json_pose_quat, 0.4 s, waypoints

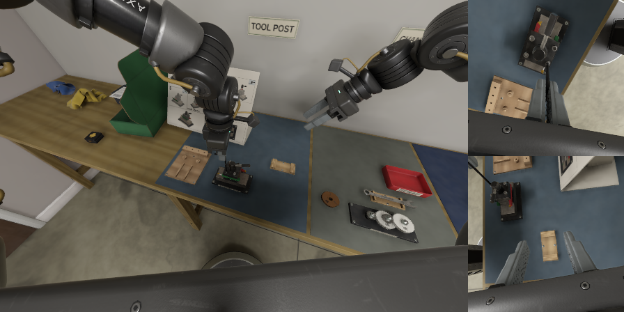R 503 -271 244, 18 55 -82, 95 -31 0, 50. L 434 7 178, 1 1 -100, -97 23 0, 4. Base. Head -4 51. Camera 126 -6 559, 62 -5 -78, -8 -100 0
{"right": {"position": [0.503, -0.271, 0.244], "rotation": [0.178, -0.771, -0.561, -0.244], "gripper": 0.050}, "left": {"position": [0.434, 0.007, 0.178], "rotation": [0.005, -0.621, 0.783, 0.001], "gripper": 0.004}, "base": [0.000, 0.000, 0.000], "head": [-0.076, 0.897]}

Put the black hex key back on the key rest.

{"right": {"position": [0.503, -0.271, 0.245]}, "left": {"position": [0.434, 0.006, 0.194], "rotation": [0.005, -0.621, 0.784, 0.002], "gripper": 0.000}}
